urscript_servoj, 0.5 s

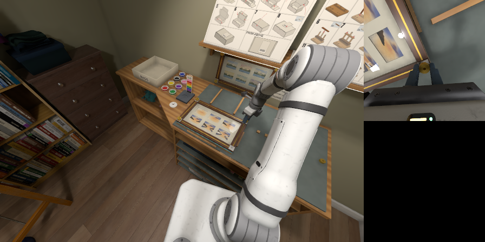R joints 5 38 101 0 42 120, 604 -52 889, 0 0 -100, 81 -58 0, 24. Torso joints 501. Base. Camera -4 173 1526, 59 19 -78, 30 -95 0
servoj([0.0949, 0.6572, 1.7621, -0.0030, 0.7266, 2.1010])
rq_move(198)
set_torso([0.501])
set_base([0.000, 0.000, 0.0000])

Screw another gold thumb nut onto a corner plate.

servoj([0.0954, 0.6560, 1.7658, -0.0012, 0.7189, 2.8989])
rq_move(218)
